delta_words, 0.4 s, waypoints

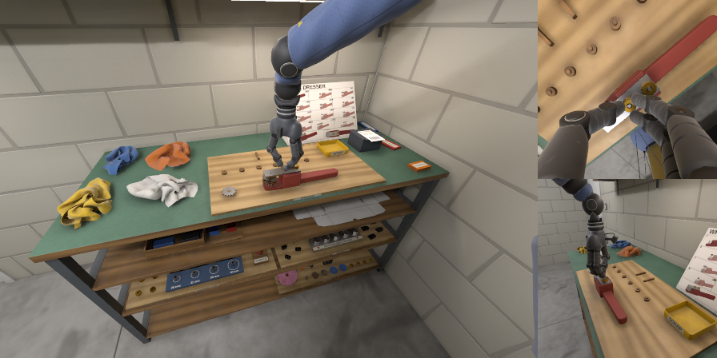R 54 402 630, 0 100 1, 87 0 -50, 8, tips 0 -15 176, 15 15 177, -15 15 177. Camera 511, 0 60 80, 100 0 0

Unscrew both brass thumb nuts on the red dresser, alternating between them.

R near 2 ccw 46 close 8t500503499i500497499m500498500
